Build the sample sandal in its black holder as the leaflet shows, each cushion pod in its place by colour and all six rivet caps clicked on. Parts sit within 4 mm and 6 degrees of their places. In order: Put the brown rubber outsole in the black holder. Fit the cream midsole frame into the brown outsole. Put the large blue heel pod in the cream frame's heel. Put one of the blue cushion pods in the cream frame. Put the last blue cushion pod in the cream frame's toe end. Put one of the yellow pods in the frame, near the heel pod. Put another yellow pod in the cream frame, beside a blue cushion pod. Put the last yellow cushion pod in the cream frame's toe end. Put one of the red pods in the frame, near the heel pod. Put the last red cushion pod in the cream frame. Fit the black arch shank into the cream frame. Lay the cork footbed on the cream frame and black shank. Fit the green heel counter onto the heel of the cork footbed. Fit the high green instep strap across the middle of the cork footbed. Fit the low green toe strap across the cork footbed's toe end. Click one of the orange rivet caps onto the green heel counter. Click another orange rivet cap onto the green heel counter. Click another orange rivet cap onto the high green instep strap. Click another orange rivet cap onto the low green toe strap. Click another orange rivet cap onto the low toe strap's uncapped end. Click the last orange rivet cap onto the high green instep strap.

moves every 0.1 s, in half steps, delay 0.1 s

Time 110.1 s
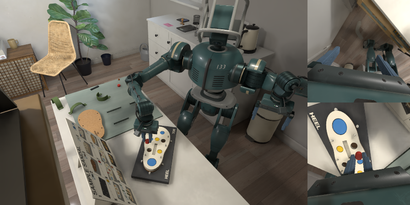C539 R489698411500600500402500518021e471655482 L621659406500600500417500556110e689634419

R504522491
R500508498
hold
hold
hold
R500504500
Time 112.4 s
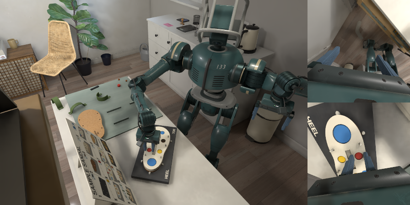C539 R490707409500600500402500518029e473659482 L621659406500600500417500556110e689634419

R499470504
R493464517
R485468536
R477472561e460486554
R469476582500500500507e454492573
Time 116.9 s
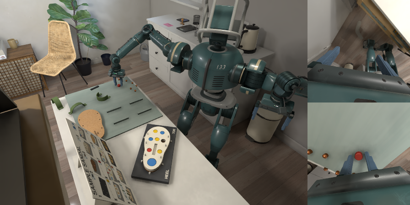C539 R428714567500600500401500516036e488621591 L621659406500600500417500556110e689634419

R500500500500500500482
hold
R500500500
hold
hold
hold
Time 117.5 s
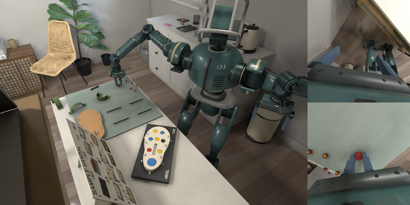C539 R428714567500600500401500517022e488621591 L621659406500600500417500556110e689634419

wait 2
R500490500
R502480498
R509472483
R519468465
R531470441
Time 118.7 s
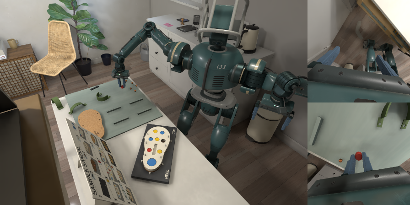C539 R442702541499600500401499517021e489617590 L621659406500600500417500556110e689634419

R552488404e465518479
R552488404
R552488404
R552490404
R552492404500502500500
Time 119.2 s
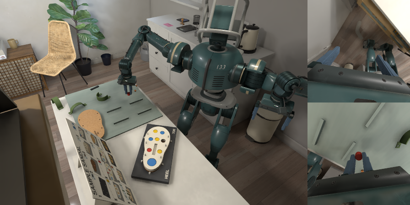C539 R456699514500600500401500516021e477624582 L621659406500600500417500556110e689634419

R552494404
R552494404
R552494402
R554494402
R554496404e457558391
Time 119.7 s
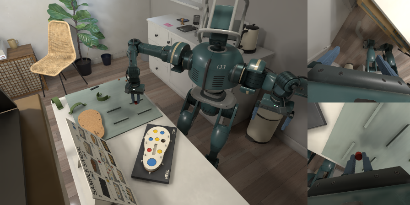C539 R473697485500600500401499517021e460643559 L621659406500600500417500556110e689634419

R554496404
R554496404
R554500404498502498500
R556500404
R556500404
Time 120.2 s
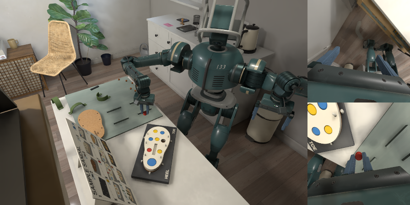C539 R486696461500600500402500518021e456655525 L621659406500600500417500556110e689634419

R556502404
R556504406e524498390
R556508406e527482397
R551510410
R547516419
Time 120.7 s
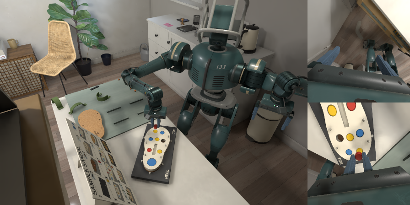C539 R502698435500600501402500518021e463655495 L621659406500600500417500556110e689634419

R535522441
R521522463
R509514483
R503506496500500500500
hold
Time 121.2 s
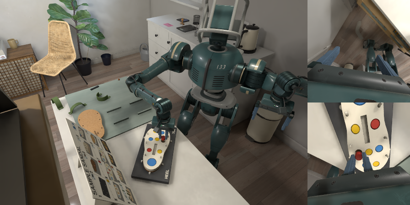C539 R509702424500600500402500518021e469657487 L621659406500600500417500556110e689634419

hold
hold
R500504500
R500508500
R500510500
R500510500
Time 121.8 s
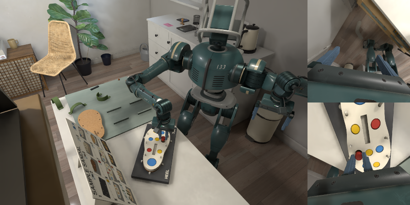C539 R508703424500600500402500518021e469658487 L621659406500600500417500556110e689634419

R500510500
R500508500
R500508500
R500510500
R500510500
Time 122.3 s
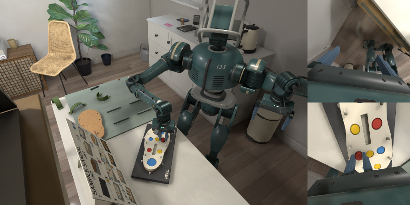C539 R508706424500600500402500518021e469659487 L621659406500600500417500556110e689634419

R500510500
hold
R500502500500500500510
R500500500500500500508
hold
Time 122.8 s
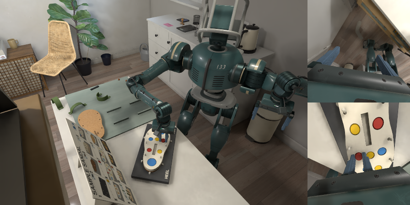C539 R508707424500600500402500518030e469660487 L621659406500600500417500556110e689634419

hold
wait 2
R500486500
R497470504
R487464516
R474464532
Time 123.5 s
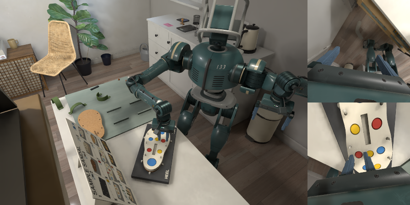C539 R507702425500600500402500518029e468658488 L621659406500600500417500556110e689634419

R454468551500502500500
R439476570500506500500
R433482579500508500500e459484592
R430486583500508500500e463480601
R428488583500510500500e471478606
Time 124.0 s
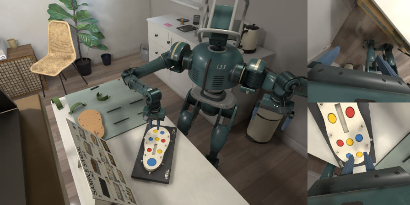C539 R491696444500600499403500523029e457653510 L621659406500600500417500556110e689634419

R428490583502512500500
R428492583502514500500
R428494583502514500500
R428496585500514498500
R428498585500514500500
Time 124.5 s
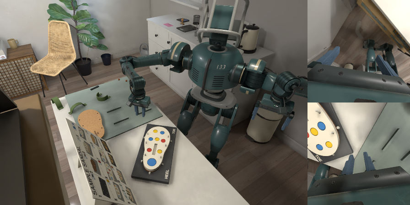C539 R471694467500600500407500536029e455647540 L621659406500600500417500556110e689634419

R428498583502512500500
R428498583502512500500
R428498583500514500500
R428500583500514500500
R426502584500514500500
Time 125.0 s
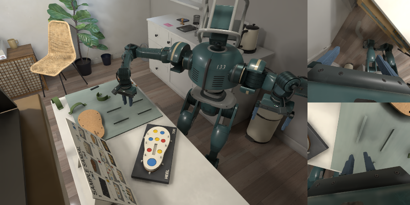C539 R451693490500600500412500547029e463638564 L621659406500600500417500556110e689634419

R426502584500514500500
R428502583500514500500
R428502583502514502500
R428504583502514502500
R428506583500512500500e518488522
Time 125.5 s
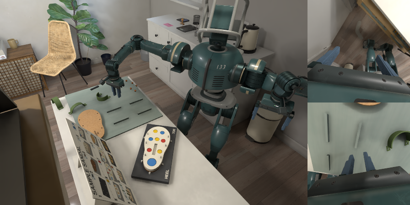C539 R433694510500600500418500557029e471630576 L621659406500600500417500556110e689634419

R430506583500512500500e513498517
R428506583500514500500
R428508585502514500500
R428512585502512500500
R428512583500510502500
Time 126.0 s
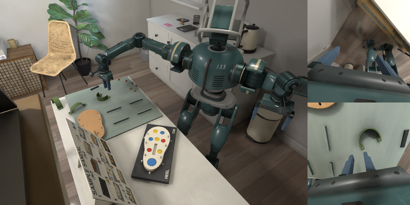C539 R413696534501600500426501567029e472630578 L621659406500600500417500556110e689634419

R430514581500510502500
R434520575
R439524566502504500500
R455526549
R472524530
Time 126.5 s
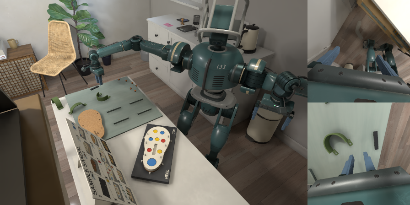C539 R394702555501600500431501572029e466635571 L621659406500600500417500556110e689634419

R487516514
R495506503
hold
hold
R500500498
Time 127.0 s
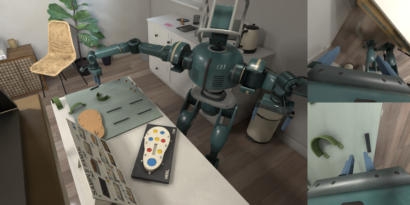C539 R392704557500600500430500572029e465636569 L621659406500600500417500556110e689634419

hold
B500498500
B502491500
B503483500
B504478500
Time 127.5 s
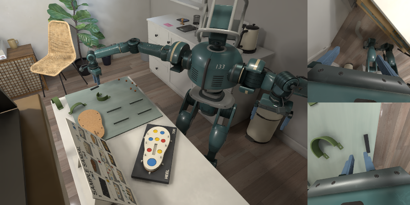C539 R389703558500600500430500572029e462636570 L618659407500600500417500556110e686634420

B504478500
B503484501
hold
hold
hold
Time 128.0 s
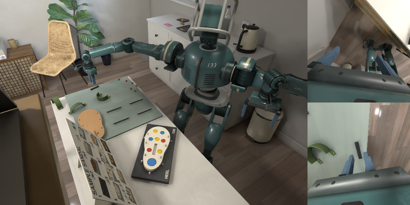C539 R382704561500600500430500572029e455636573 L612659410500600500417500555110e680634423

hold
hold
hold
hold
R500514502
R500528502
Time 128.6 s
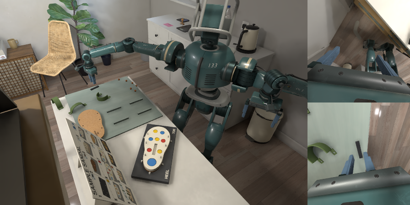C539 R382704561500600500430500572029e455637573 L612659410500600500417500555110e680634423

R500532502
R500526502
R500514502
hold
hold
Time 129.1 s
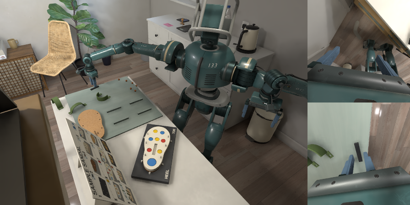C539 R382710561500600500430500572029e455638571 L612659410500600500417500555110e680634423

R500512498
R500524498
R500526498
R500520500
R500510500
